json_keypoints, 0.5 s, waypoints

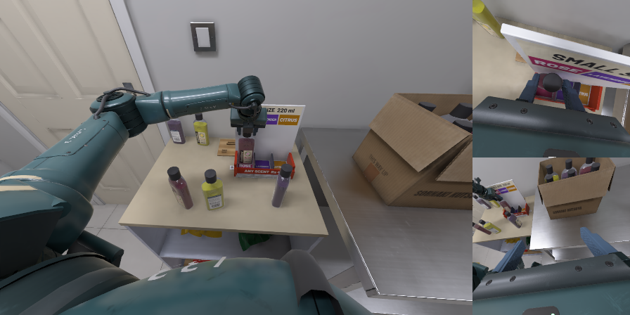R 225 -468 410, 74 34 -59, 40 -92 -3, 110. L 592 161 181, 47 14 -87, 29 -96 0, 45. Base. Head 20 42. Camera 108 28 508, 69 25 -67, 34 -94 0
{"right": {"points": [136.9, -508.5, 479.9, 199.4, -408.2, 411.7, 250.8, -527.5, 407.3]}, "left": {"points": [535.1, 143.3, 284.9, 601.2, 129.5, 180.5, 582.3, 191.9, 180.6]}, "base": [0.0, 0.0, 0.000], "head": [0.348, 0.741]}

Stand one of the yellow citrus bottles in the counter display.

{"left": {"points": [517.4, 168.0, 323.2, 584.0, 153.3, 219.3, 566.2, 216.0, 219.4]}, "base": [-0.1, 0.2, 0.000]}
